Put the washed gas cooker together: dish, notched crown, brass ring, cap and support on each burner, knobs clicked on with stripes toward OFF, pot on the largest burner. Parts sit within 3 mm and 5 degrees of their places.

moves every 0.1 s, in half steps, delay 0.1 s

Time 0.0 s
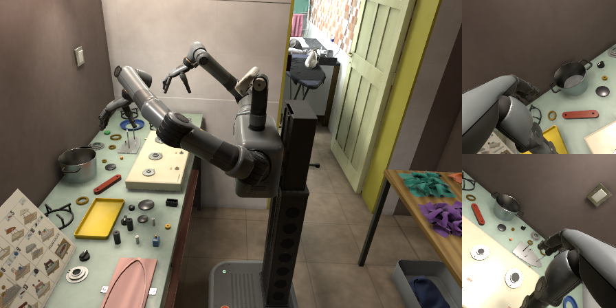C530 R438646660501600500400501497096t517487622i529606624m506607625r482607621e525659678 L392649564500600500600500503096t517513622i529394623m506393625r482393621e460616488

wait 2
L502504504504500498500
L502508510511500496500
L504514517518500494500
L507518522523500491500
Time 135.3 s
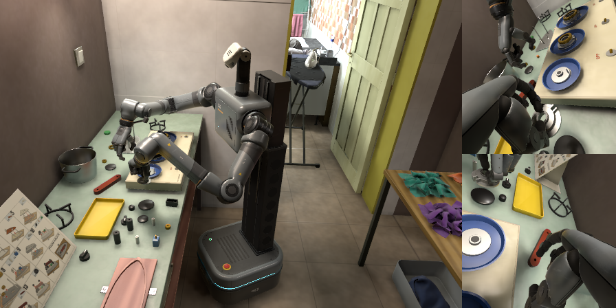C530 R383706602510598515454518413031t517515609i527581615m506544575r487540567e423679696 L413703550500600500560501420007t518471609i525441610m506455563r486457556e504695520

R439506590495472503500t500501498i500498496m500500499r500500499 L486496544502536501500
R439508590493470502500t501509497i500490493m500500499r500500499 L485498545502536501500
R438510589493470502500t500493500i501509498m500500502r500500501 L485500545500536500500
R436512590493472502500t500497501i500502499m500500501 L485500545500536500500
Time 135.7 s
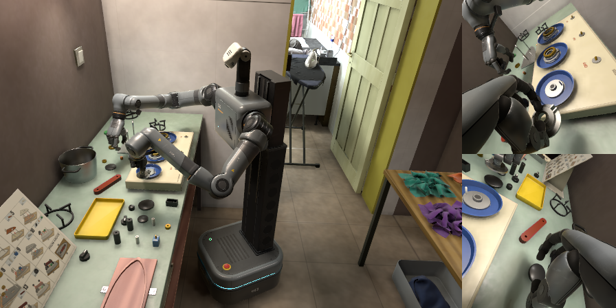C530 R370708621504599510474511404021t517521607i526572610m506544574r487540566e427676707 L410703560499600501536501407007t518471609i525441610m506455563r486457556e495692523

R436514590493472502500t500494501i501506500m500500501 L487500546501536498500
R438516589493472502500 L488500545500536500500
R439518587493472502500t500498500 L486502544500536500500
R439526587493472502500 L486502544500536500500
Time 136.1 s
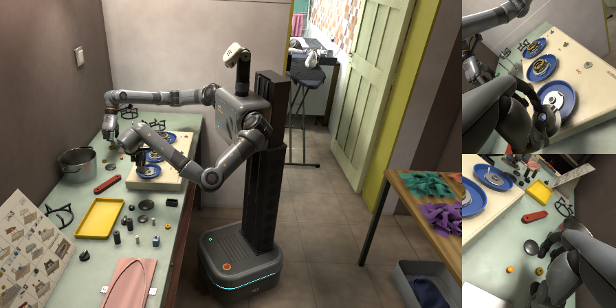C530 R356711641502600505494505400027t518517608i527576609m506544575r487540567e428675708 L407703570500600501509501400007t518471609i525441610m506455563r486457556e486688528

R439530584493472502500 L486500544500536500500e460470526
R446536575494476500500 L486498541500532500500e465464520
R459538560496482499500 L488498532500526500500e470468519
R476536537497488500500 L493498523502520501500
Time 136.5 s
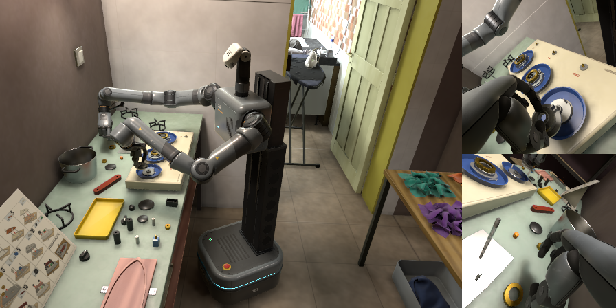C530 R343717659501600499514498401028t517516608i527577609m506544575r487540567e422673700 L404703579501600501482501402007t518471609i525441610m506455563r486457556e477681534

R487528518502494501500 L497498516502512501500
R495516509 L498498509500506500500
R497504503502500501500
hold
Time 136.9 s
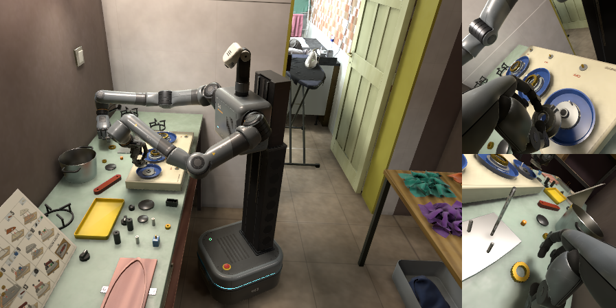C530 R340723664501600497520497402028t517516608i527577609m506544575r487540567e418670692 L403703583500600501472501404007t518471609i525441610m506455563r486457556e474678537

hold
R507506498 L512502502497500497500
R512514495 L522506505495500493500e506496487
R514524496 L530514508492500491500e507490480
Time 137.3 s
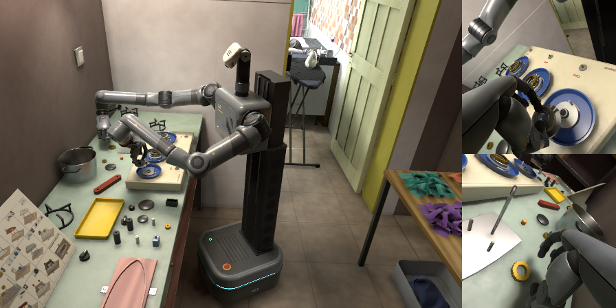C530 R340724664501600498520498402028t517516608i527577609m506544575r487540567e418671692 L403703583501600500472500404007t518471609i525441610m506455563r486457556e474679537

R513532498 L532518509491498489500e507490480
R508530497500498500500 L525522505492498491500e506492484
R504526498 L513522503e503494490
R501522498 L504524501498500499500
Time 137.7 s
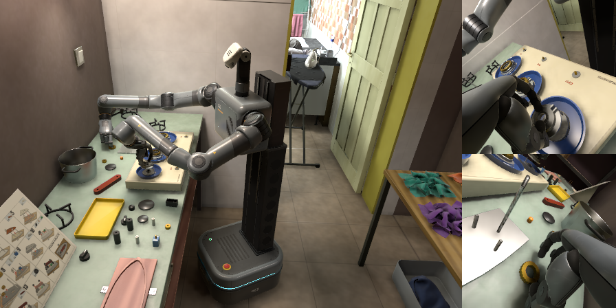C530 R342730663501600498520498402028t517516608i527577609m506544575r487540567e420674695 L410707584508599494472496404007t518471609i525441610m506455563r486457556e475677533

R501522498 L503524500
R500518500 L502522501
R500514500 L500520500
L500516500
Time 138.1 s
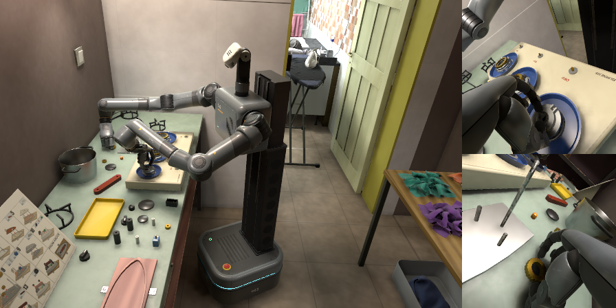C530 R343735663501600498521498402028t517516608i527577609m506544575r487540567e420676693 L410712584509599493472496404007t518471609i525441610m506455563r486457556e476678533

L500512500
Lt501489495
hold
Rt500503500i500497499
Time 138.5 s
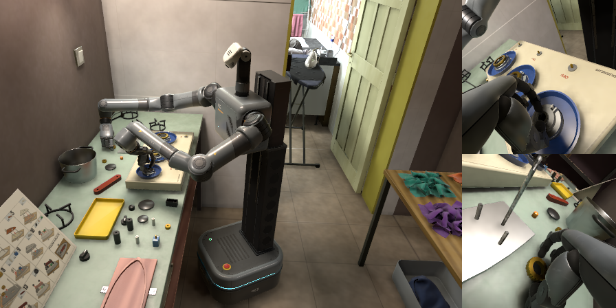C530 R343735663501600498521498402028t517516608i527577609m506544575r487540567e420676692 L410714585509599493473496404007t518471608i525441610m506455563r486457556e476679533

Rt500505500i500495500
hold
Rt500504500i500495500
Ri500495500
Rt500502500i500495500
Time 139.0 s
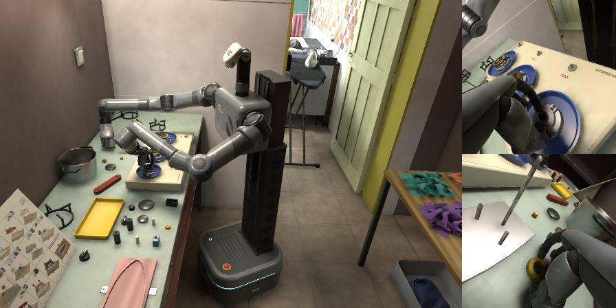C530 R343735663501600498521498402022t517520607i526572609m506544575r487540567e420676692 L410714585509599493473496404007t518471608i525441610m506455563r486457556e476679533

Rt500499500i500499499
Rt500503499i500496498m500500498r500500498
Rt501507498i500493496m500500497r500500497
Rt501508498
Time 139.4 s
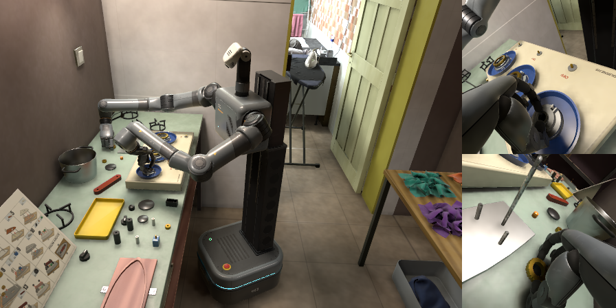C530 R343735663501600498521498402020t517521607i526570609m506544574r487540566e420676692 L410714585509599493473496404007t517471608i525441610m506455563r486457556e476679533

Rt501509498i499491497m500500497r500500497
Rm500500497r500500497
Rm500500497
Rm500500497r500500497
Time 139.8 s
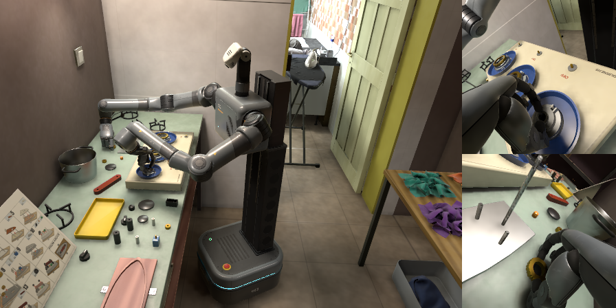C530 R343735663501600498521498402018t517522607i526570609m506544570r487540562e420676693 L410714585509599493473496404007t517471608i525441610m506455563r486457556e476679533

Ri499490497m500500497
hold
Rm500500497r500501498
R499502502
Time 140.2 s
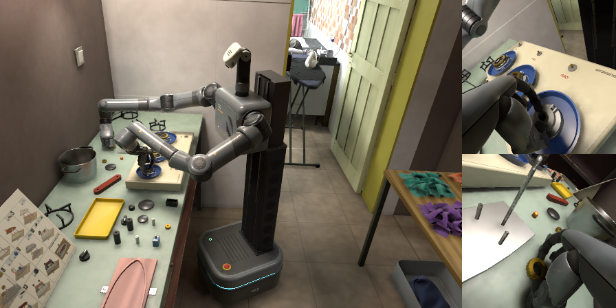C530 R343735663501600498521498402018t517522607i526570609m506544567r487540559e420676693 L410714585509599493473496404007t517471608i525441610m506455563r486457556e476679533

R497504500
Rm500501498r500501498
hold
hold
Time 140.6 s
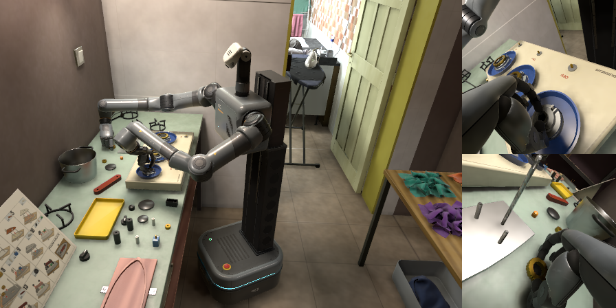C530 R342735663501600498521498402018t517522607i526570609m506545564r487542557e420675692 L410714585509599493473496404007t517471608i525441610m506455563r486457556e476679533

L500500500
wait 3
Lt501494498i500506497
Lt500499500i500501500
Lt500501500i500499500
Lt500502500i500498500
Lt500503500i500497500
Lt500506500i501492500m500501504r500501503
Lm500500506r500501505
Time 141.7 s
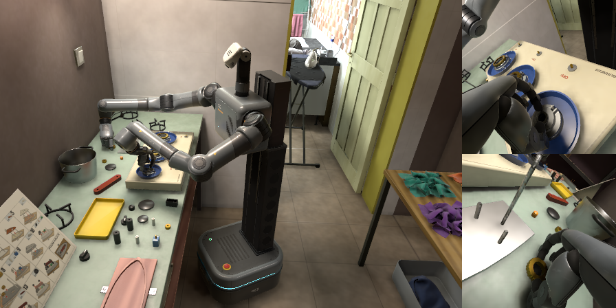C530 R342735663501600498521498402019t517522607i526570609m506545563r487542556e420675692 L410714585509599493472496404010t517473608i525438610m506455563r486457556e476679533

Lt500502499m500500506r500501505
Li500498499m500500506r500501505
Lm500500505r500501505
R501498498 L498496499m500501505r500501505
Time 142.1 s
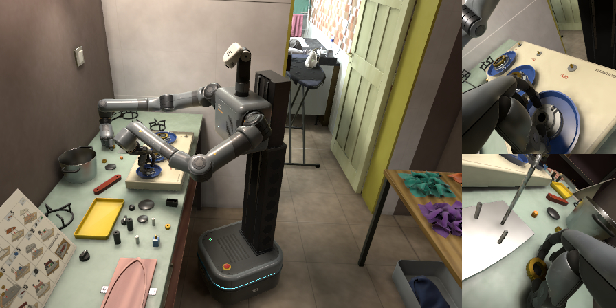C530 R342735663501600498521498402019t517522607i526570609m506545563r487542556e420675692 L410714585509599493472496404016t517476608i526432609m506455571r487459562e476679533

R503482500 L498484499
R504464498 L500470497t500504500i500495500r500501502
R506448492 L502458494500498500500t500510501i501490500
R510450488500502500500 L503456490500496500500t500515508i501485508
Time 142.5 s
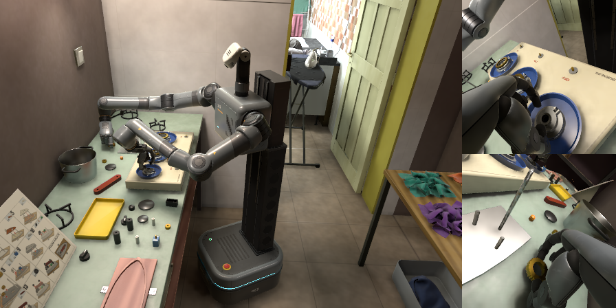C530 R343730663501600498520498402019t517522607i526570609m506545563r487542556e420675694 L410710584509599493473496404018t517478607i526430609m506456575r487460566e476677533

R509460489 L502466488t500516514i501483516
R506476492 L499478492t500516514i501484514
hold
R500498500 L500498500i500496502
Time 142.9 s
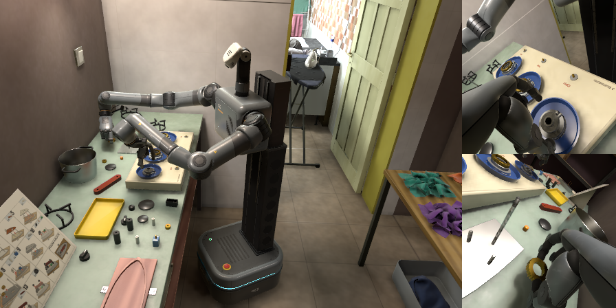C530 R344723661501600498520498402019t517522607i526570609m506545563r487542556e422674699 L410703582509599493474496403048t517497622i528408624m506456575r487460567e476675531

Lt500503501
hold
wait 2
Li500499500m500500503
Lt500504500i500495500m500497518
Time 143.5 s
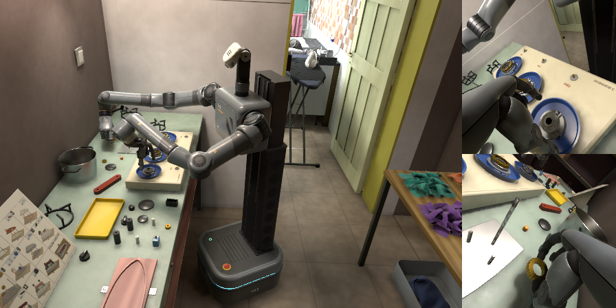C530 R344723661501600498520498402019t517522607i526570609m506545563r487542556e422674698 L410703582509599493474496404054t516502624i528406625m506456575r487460567e476675531

Lt500508499i501491499m500481538
Lt501510498i501490498m500449545
Li501493498m500445532
Lm500458512
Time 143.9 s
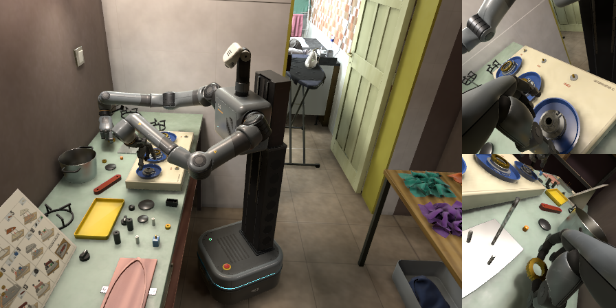C530 R344723661501600498520498402019t517522607i526570609m506545563r487542556e422674698 L410703582509599493474496404082t517510623i529396624m506427620r487460567e476675531

Lm500478501
Lm500490499
hold
hold
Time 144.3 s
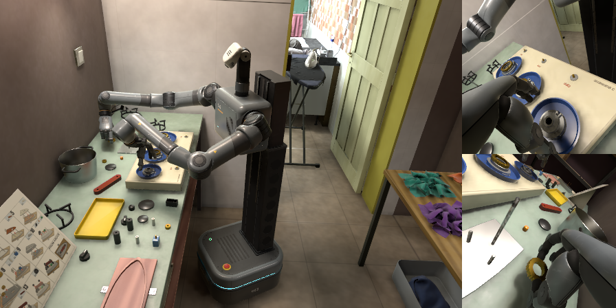C530 R344723661501600498520498402019t517522607i526570609m506545563r487542556e422674698 L410703582509599493474496404096t517512622i529394623m506394625r487460567e476675531

R509488489 L502498486502494501500t500490502i499510502m500506500
R518476479500502500500 L502494470502490501500m500512500
R527462468 L503492453503486503500i499508501
R535454459500504500500 L504490440503480503500t499496500i500504500m500505500
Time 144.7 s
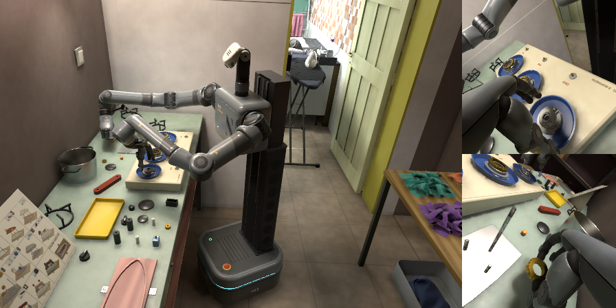C530 R347720658501600498519498402019t517522607i526569609m506545563r487542556e423675701 L410703578508599494479496402085t517504624i528403625m506401625r487460567e477675529

R548454441500506500500 L504498422505474504500i500501500
R559458424500506500500e521502531 L503508408503470505500t500493500i500503500m500502500r500500498
R566466417500506500500e518504526 L506516400503468505500t500499500i500501500m500501500r500499500
R568476414498508499500e513508516 L506520400503468505500t500501500r500500501
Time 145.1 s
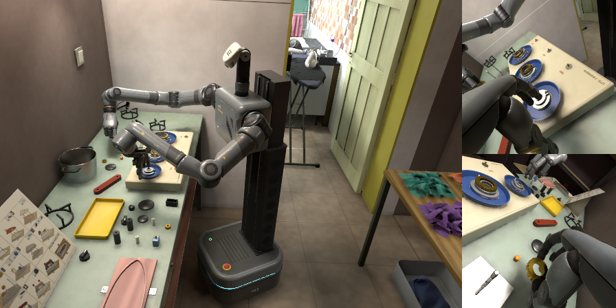C530 R357710644500600498515498401019t517522607i526569609m506545563r487542556e427676707 L411703561506600499499499400077t517499624i528406625m506405625r487460566e486677521

R570486412498508499500 L504528403502470507500i500499500r500500501
R568490411498508499500 L504534409500472506500
R568494411497506500500 L505542423502476504500
R570496412499506502500 L504546440502480504500
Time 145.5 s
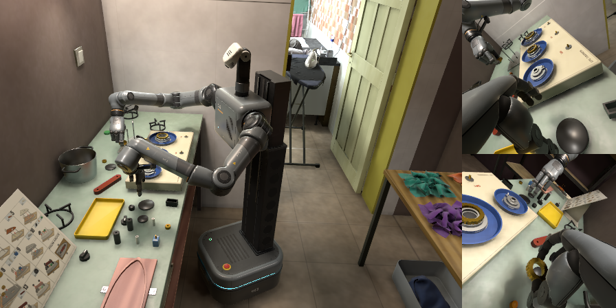C530 R372707625500600498509498400019t517522607i526569609m506545563r487542556e429678709 L412709540501600502521501402079t517501624i528405625m506405625r487460567e498680513

R570500412500508500500 L501540464500488503500
R570500412498508499500 L500530484499494502500e511502496
R568500414498508499500 L500516497
R567500415498508499500
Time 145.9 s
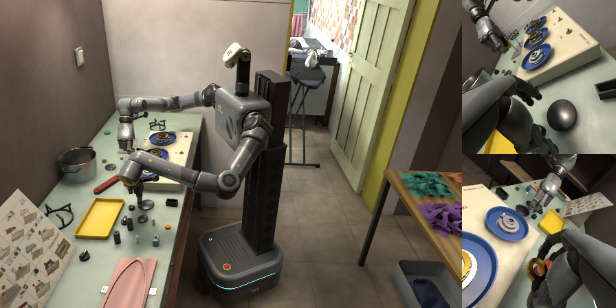C530 R387707605500600498503498400019t517522607i526569609m506545563r487542556e428681705 L412717533500600502529502404080t517501624i528405625m506405625r487460567e503682512

R562500421499506502500
R553500432499506502500
R538498449
R524498468498502499500
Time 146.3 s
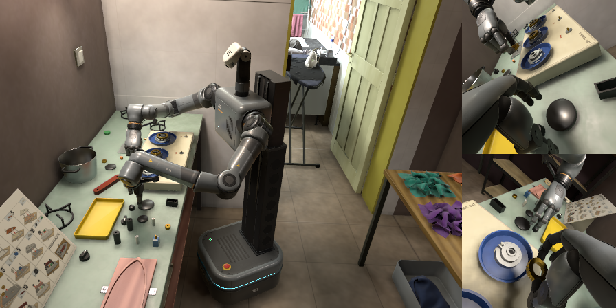C530 R400707589500600498498498400019t517522607i526569609m506545563r487542556e426685696 L412717533499600502529502404080t517501624i528405625m506405625r487460567e503682512

R512498486
hold
hold
hold
hold
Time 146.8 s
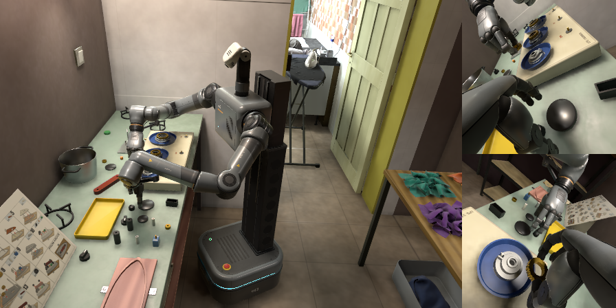C530 R402707586500600498498498400019t517522607i526569609m506545563r487542556e425686693 L412717533499600502529502404080t517501624i528405625m506405625r487460567e503682512

R513502498 L508506506
R525508492503500500500 L515512516
R536516489 L520522523
R540522490503500500500 L520530523
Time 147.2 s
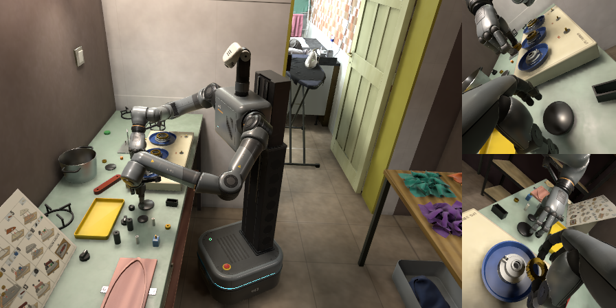C530 R405708585500600499498499400019t517522607i526569609m506545563r487542556e425686693 L414719536499600502529502404080t517501624i528405625m506405625r487460567e505683511

R531526492 L514534514
R517526496 L506530508
R507524498501500498500 L500526503
R503522500 L500524500
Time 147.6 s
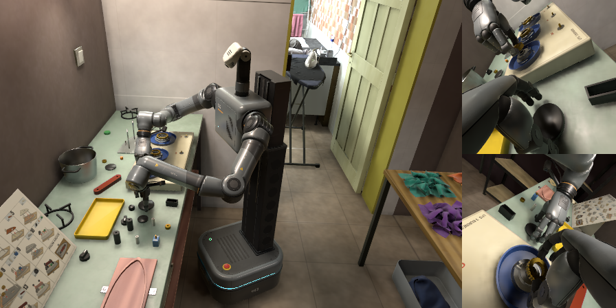C530 R411714584500600500498500400019t517522607i526569609m506545563r487542556e427689693 L417726539499600502529502404080t517501624i528405625m506405625r487460567e508687512

R500516500 L501518498
R500510500 L502512501
R500506500 L502508501
hold
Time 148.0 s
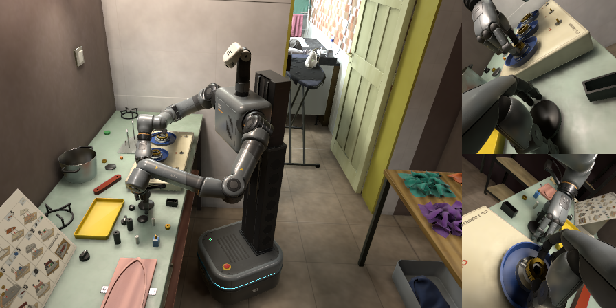C530 R411717584501600500498500400019t517522607i526569609m506545563r487542556e427690693 L417729538499600501529502404080t516502624i528405625m506405624r487460567e508688512

hold
Lt501498500i500502500m500503500
Lt500492500i499507500m500509500
Lt500489500i499511500m500512500
Lt500487500i499511499m500512500
Lt501487500i500503499m500505500
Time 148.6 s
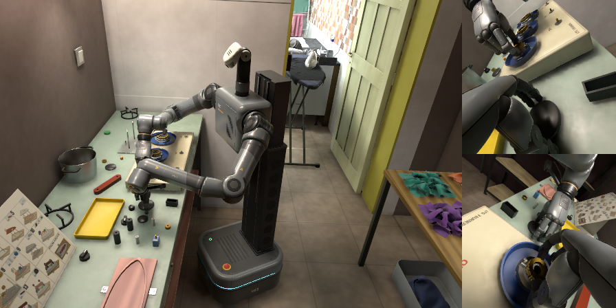C530 R411717584501600500498500400019t517522607i526569609m506545563r487542556e427690693 L417729538499600501529501404072t516500623i527412625m506412624r487460567e508688512

Lt501498500i500499500m500500501
Lt501493501i500501501m500501500r500500499
Lt501488501i500505501m500505500r500500497
Lt501483500i499507500m500506499
Lr500500497
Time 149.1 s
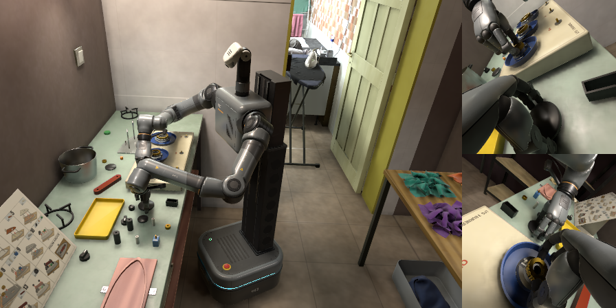C530 R411717584501600500498500400019t517522607i526569609m506545563r487542556e427690693 L417729538499600501529501404063t516496624i527416625m506417624r487460566e508688512

Lt501482499i500507499m500507499r500500497
Lm500508499r500500497
Lt501482499i500507499r500500497
Rt502506498i499493497r500501500 Lt501481499i500507500r500500497
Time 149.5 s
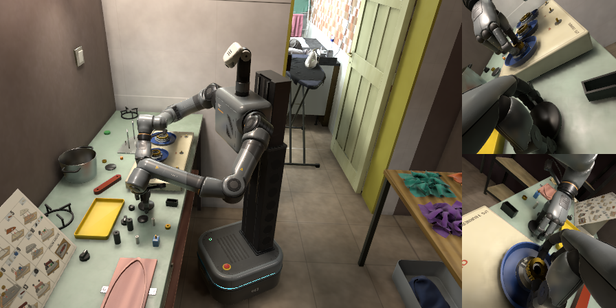C530 R411717584501600500498500400019t517522607i526569609m506545563r487542556e427690693 L417729538500600501529501404061t516495624i527417625m506418624r487460561e508688512

Rt501502499i500497499r500501500
Rt500499500i500501500r500499500 Lr500499497
Rt500498500i500501500r500499500
Rt499497500i500502500
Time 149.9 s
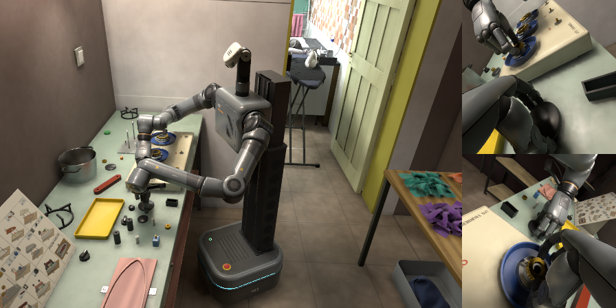C530 R411717584501600500498500400020t517522608i526571609m506545563r486542556e427690693 L417729538499600501529501404061t516495623i527417625m506419624r487459558e508688512

Rt500497500i500502500 Lr500499499
Rt500494500i501506500m500500502r500500502
Rt500496500m500499505r500499505
Rm500500506r500499507
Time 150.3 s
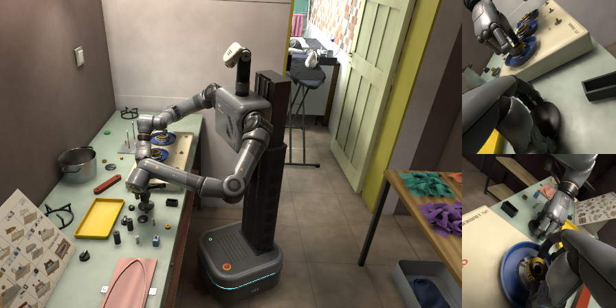C530 R411717584501600500498500400027t517517608i527575609m506545564r487542557e427690693 L417729538500600501529501404061t516495623i527417625m506419624r487458557e508688512

Rm500500506r500498506
R498498499m500500506r500499505 L499506502
R498484499m500499505 L499494502
R497468500t500497503i500503503m500499504r500500502 L499478502
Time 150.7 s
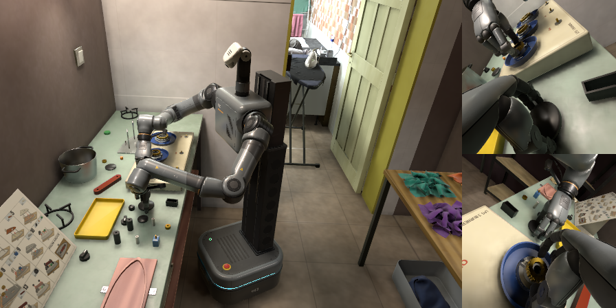C530 R411717584501600500498500400029t517516608i527577609m506544572r487540565e427690693 L417729538500600501529501404061t516495623i527417625m506418624r487458557e508688512

R489456507t500492510i500508510 L500458500
R485452511500502500500t500491511i500507511 L500448500
R487458510i500507508 L500454500
R489474507r500500501 L500470500
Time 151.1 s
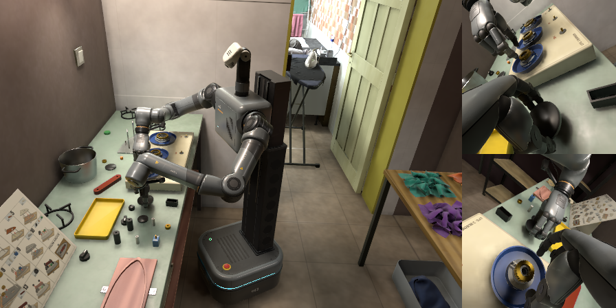C530 R409707585501600500497500400040t516508617i527585619m506544575r487540566e425687692 L416720538499600502529502404060t516494623i527417625m506418625r487458557e508686511

R493488502t500498502 L500486500
R497496500
hold
R502500501
hold
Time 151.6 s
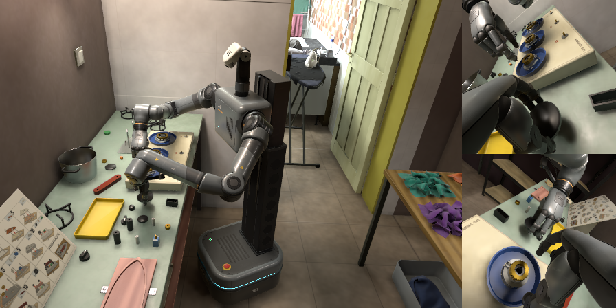C530 R407705586501600500497500400044t516505620i527588621m506544575r487540567e424685692 L417718538500600502529502404060t516494623i527417625m506418625r487458557e507685511

hold
Ri500501501m500500501
Rt500496502i500505503m500501512
Rt500491503i501512504m500514534
Rt501486502i501515502m500545546
Rt501488500i501509500m500558536
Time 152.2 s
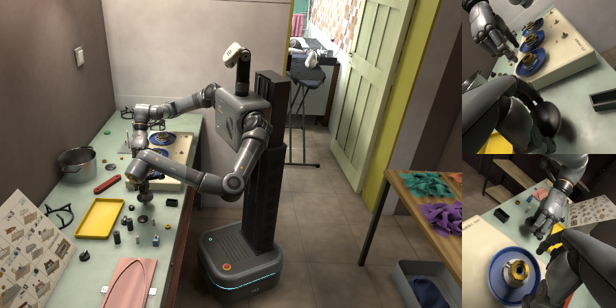C530 R408705586501600500497500400052t516501622i528594624m506544589r487540567e424685692 L417718538500600502529502404060t516494623i527417625m506418625r487458557e507685511

Rt501491499i501506499m500549517
Rt500495499m500527502
hold
hold
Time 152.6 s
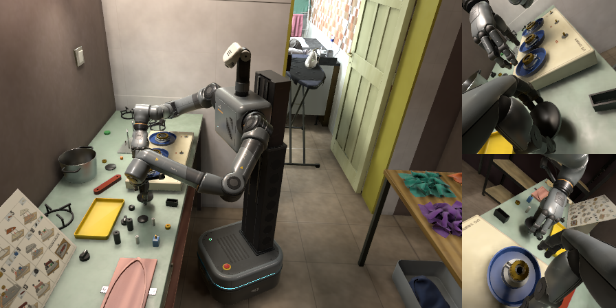C530 R408705586501600500497500400096t517488622i529605624m506603625r487540567e424685692 L417718538500600502529502404060t516494623i527417625m506418625r487458557e507685511

hold
R488492508t500505501i499490501m500494500 L500494500
R474482515499502502500t500511502i499485501m500488500 L500488500
R459474523t500511502i499486501m500488500 L500482500
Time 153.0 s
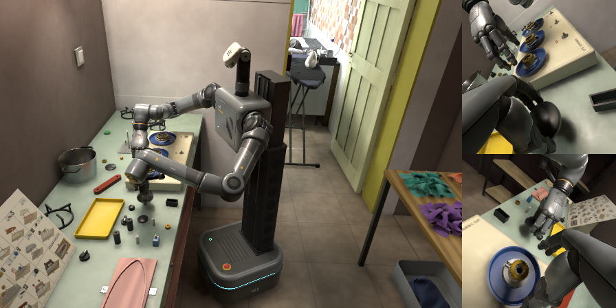C530 R407704586501600500497500400096t517488622i529604624m506605624r487540567e424685693 L417718538500600502529502404060t516494623i527417625m506418625r487458557e507684511

R446468530500504500500t500513501i500495500m500488500 L502482501
R428468538500506500500t500505500i500496500m500495500 L500488500
R413474547t500503500m500495500
R405482553499504502500t500503500
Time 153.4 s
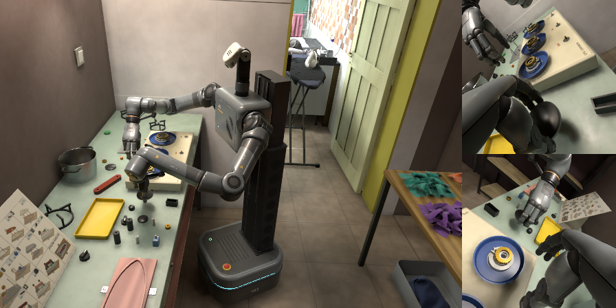C530 R395698592500600500494500400072t517502624i528591625m506591624r487540567e423681695 L417715538499600502529502404060t516494623i527417625m506418625r487458557e507683510

R402488553499506502500r500500499 Lt502482499i500508499m500509498r500499500
R402494553500508500500t500501500r500501500 L502498501
R402500553500506500500t500501500i500498500m500499500
R405510553499506502500t500506500i500495500m500496500r500500499
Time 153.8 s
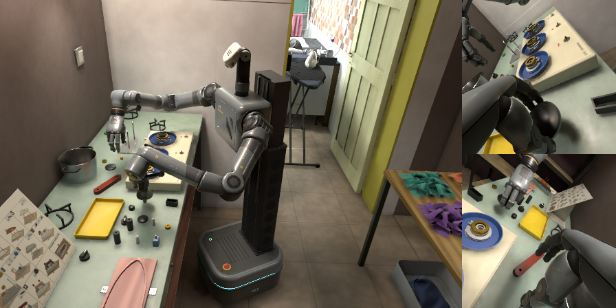C530 R374696604500600499490499401068t517504624i527589625m506589624r487540566e422677697 L416715538499600502529502404060t516494623i527417625m506418624r486457557e507683510

R412522548499506502500t500499500i500499500m500499500r500499500
R431542538t499500500i500501500m500501500
R452556525i500503500m500502500r500500501
R476552513502502501500
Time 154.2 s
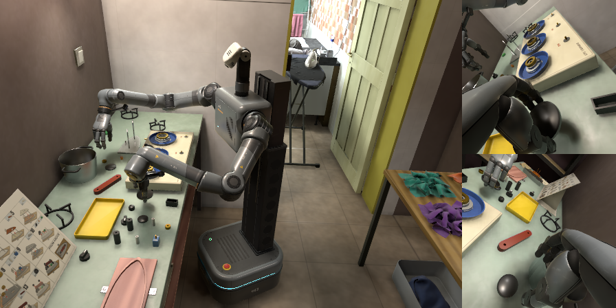C530 R355701614500600498486498401065t517505624i527586625m506587624r487540566e421675695 L417715538499600502529502404060t516494623i527417625m506418624r486457557e507683510

R492538503
R499520502
hold
hold
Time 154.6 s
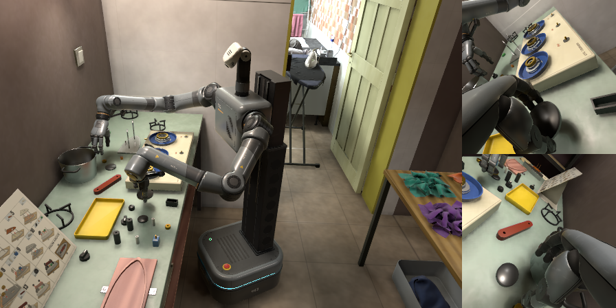C530 R352708616499600498486498401066t516505624i527588625m506588624r487540567e421678694 L417714538499600502529502404060t516494623i527417625m506418624r486457557e507683510

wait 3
Rm500501501 L497500500
hold
hold
L498500499
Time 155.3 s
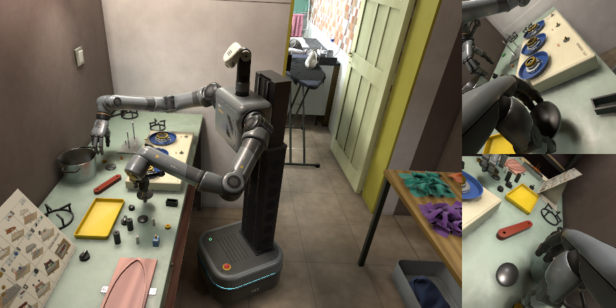C530 R352708616499600497486497401067t516505624i527588625m506588625r487540567e422678694 L417714538499600502529502404060t516494623i527417625m506418624r486457557e507683510

hold
R501508498
R508518494m500501500
R516530487
R523550483503502497500
R523554480503502497500
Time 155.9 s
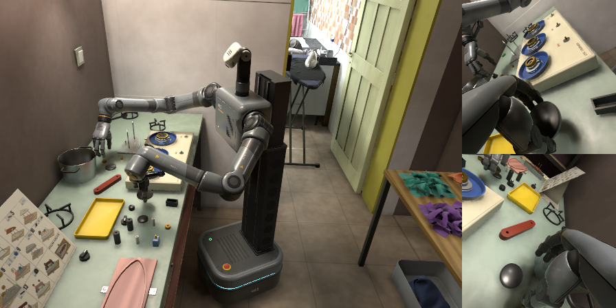C530 R354713614499600498486498401067t516505624i527588625m506589625r487540567e422679695 L417715538499600502529502404060t516494623i527417625m506418624r486457557e507683510

R517558486 L500498500
R513558490
R508550497m500499500
R504540498
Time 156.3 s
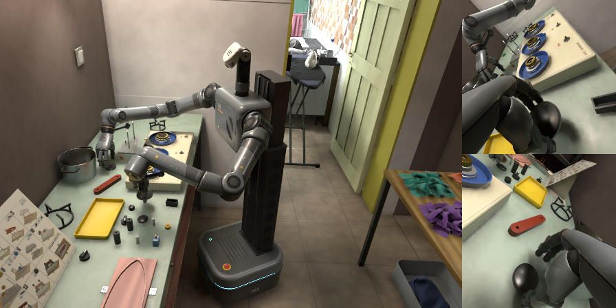C530 R357725611501600499485499401067t516505624i527588625m506589625r487540567e425685694 L416715538499600502529502404060t516494623i527417625m506418624r486457557e507683510

R500532500
R500524500
R500518500
R502514501
